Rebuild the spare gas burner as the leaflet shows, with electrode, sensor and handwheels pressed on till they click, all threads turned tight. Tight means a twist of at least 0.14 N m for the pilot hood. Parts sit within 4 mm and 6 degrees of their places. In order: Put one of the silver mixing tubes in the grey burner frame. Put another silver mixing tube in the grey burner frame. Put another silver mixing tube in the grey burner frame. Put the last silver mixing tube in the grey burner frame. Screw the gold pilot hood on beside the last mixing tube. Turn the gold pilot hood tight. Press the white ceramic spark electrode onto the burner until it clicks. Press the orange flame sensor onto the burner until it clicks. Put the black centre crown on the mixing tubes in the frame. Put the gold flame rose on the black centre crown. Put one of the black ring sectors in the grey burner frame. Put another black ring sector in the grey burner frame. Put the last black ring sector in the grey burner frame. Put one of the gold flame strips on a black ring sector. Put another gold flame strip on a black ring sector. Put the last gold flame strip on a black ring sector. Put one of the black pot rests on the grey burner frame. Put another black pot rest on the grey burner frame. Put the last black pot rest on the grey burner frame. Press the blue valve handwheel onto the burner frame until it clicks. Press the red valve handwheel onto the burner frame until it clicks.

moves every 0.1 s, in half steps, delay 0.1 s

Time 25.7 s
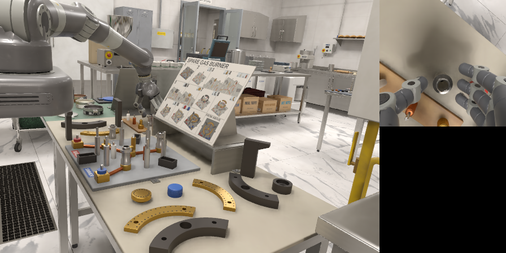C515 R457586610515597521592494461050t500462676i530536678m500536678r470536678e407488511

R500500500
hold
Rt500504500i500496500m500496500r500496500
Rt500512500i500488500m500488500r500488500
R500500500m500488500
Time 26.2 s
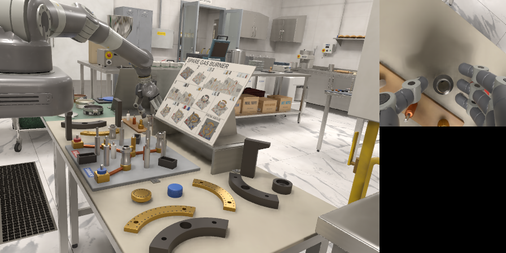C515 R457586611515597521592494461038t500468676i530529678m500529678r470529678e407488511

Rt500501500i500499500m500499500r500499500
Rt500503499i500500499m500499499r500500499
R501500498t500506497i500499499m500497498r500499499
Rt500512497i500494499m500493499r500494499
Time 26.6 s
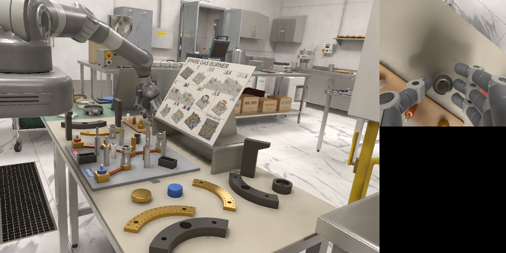C515 R457586610515597521592494461033t500472675i530526677m500528678r470527677e407488511

hold
R500496500t500508498m500492498
R500484500i500498500m500489498r500497500
R499468497i500498500m500488497
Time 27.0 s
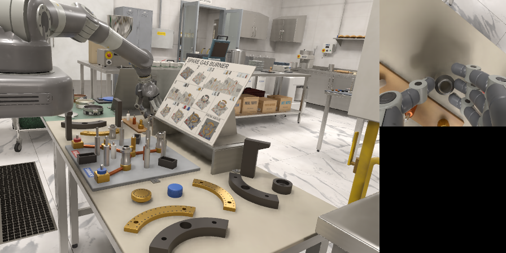C515 R457585611515597521592494461031t500475675i530522677m500529679r470522677e406487511

R492444483t500506499e464452493
R484428466t500507499
R473434447i500499500m500488497r500499500
R466452428
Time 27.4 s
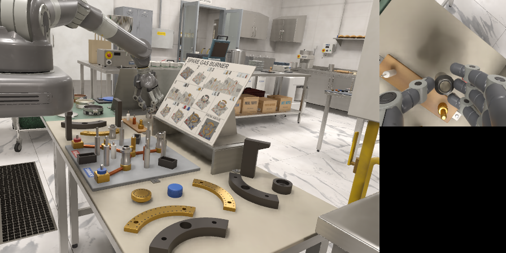C515 R454572604515596522592495461031t500474675i530520677m500529679r470520677e396472508

R460470415t500509498i500498500m500487497r500498500
R455482407
R455490404
R455492404
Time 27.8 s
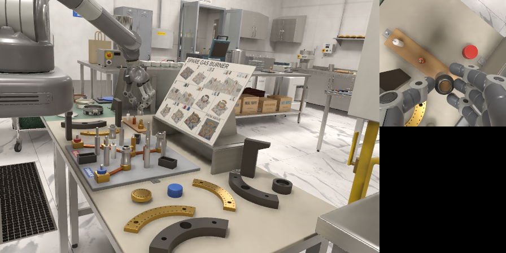C515 R444567584515596523592495461031t500475676i530519677m500529679r470519677e382453499

R455494404t500508498m500488497
R459494402t500506498m500489497e456446450
R461494401t500505498i500501500r500501500e463448447
R466492402
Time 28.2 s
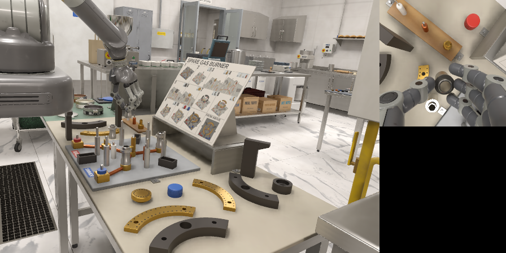C515 R434566560515596522592495461031t500474676i530519677m500529679r470519677e373439487

R471492398t500504499m500490498
R476494397t500506498m500488497
R482494398t500508498i500499500m500487497r500499500
R488494397t500509497
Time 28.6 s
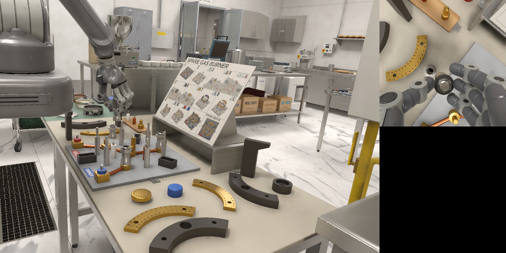C515 R429564540515596522592495461031t500474676i530519677m500528679r470519677e373425474

R496494395
R501496396t500508498m500489497
R500508415t500507498r500501500
R502524437t500506498i500501500m500490497
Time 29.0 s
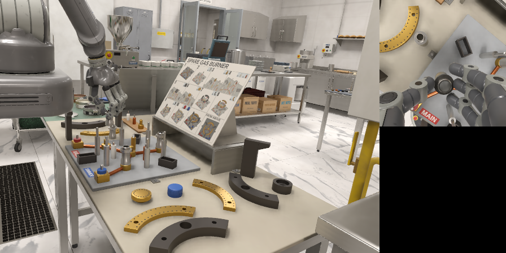C515 R428565516515596522592495461031t500474676i530519677m500528679r470519677e381414464

R503532452e551490509
R501532469t500505498e549498517
R501530484t500506498m500488496e524510525
R502522494t500507498e499516523
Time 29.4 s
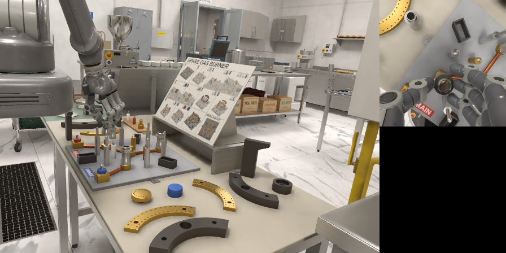C515 R429571511515596522592494461031t500474676i530519677m500528679r470519677e391413467

R498510499t500510497i500499500m500488497r500499500e495508511
Ri500498500m500488497r500498500e502502501
Rt500511497
Rt500509497i500499500r500499500
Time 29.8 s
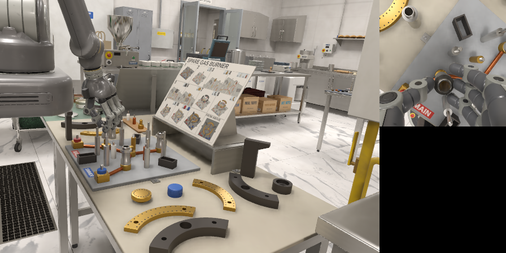C515 R428572511515597521592494461030t500474676i530518677m500528679r470518677e390414469

R499502502498500499500t500508498m500489497e491506503
R499504502494500498500t500506498i500502500r500502500e471514508
R498506499494500498500t500504499m500490497e473514509
R500508500t500503500i500503501m500491498r500503501e492510509
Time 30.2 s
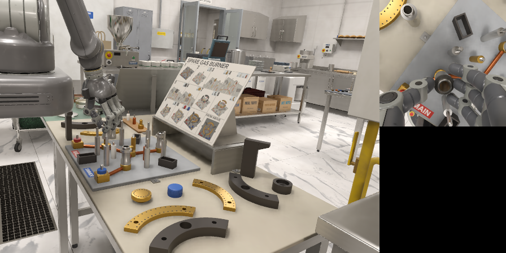C515 R428573511516597518592492461031t500474676i530519677m500528679r470519677e386416470

R503510499498500499500t500504499e505506510
R503510499t500507498i500500501m500489497r500501500
R498510499t500507498m500490497
R500510500t500506498m500491497
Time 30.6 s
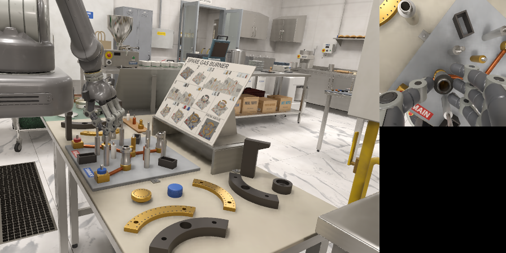C515 R428576511516597518592492461031t500473677i530520678m500528679r470520677e387418472

R500510500t500505498i500501499
R501510498i500501500m500492498
R499510497
R498510499t500507498i500499500m500490497r500499500
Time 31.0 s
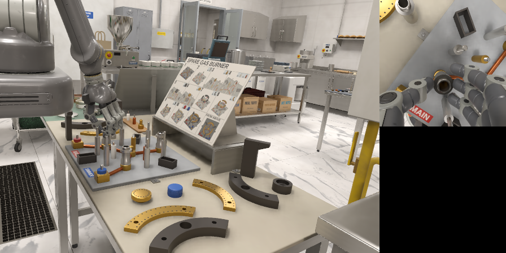C515 R428578511516597518592492461031t500473676i530521678m500528679r470520677e385420475

R500508500t500511497i500497499m500488497r500498500
hold
Rm500488496r500498499
Rt500509498m500489497r500499500
